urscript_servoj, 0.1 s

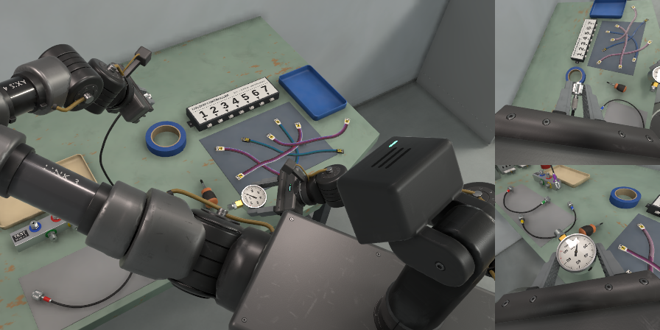R joints 73 -19 -118 58 -9 17 -115, 438 318 98, -17 82 -55, 95 29 15, 62. L joints 33 118 -47 126 -28 -5 -100, 413 581 336, 68 3 -73, -38 -84 -39, 19. Torso joints 797. Camera -242 99 1124, 58 21 -78, 41 -91 6
servoj([1.2723, -0.3239, -2.0544, 1.0088, -0.1575, 0.2894, -2.0019]) # right
rq_move(111) # right
servoj([0.5734, 2.0618, -0.8202, 2.1960, -0.4973, -0.0931, -1.7446]) # left
rq_move(212) # left
set_torso([0.797])

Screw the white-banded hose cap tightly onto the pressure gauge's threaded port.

servoj([1.2719, -0.3229, -2.0492, 1.0098, -0.1615, 0.2903, -2.0060]) # right
rq_move(135) # right
servoj([0.5845, 1.9633, -0.8463, 2.1784, -0.3977, -0.1678, -2.0474]) # left
rq_move(254) # left
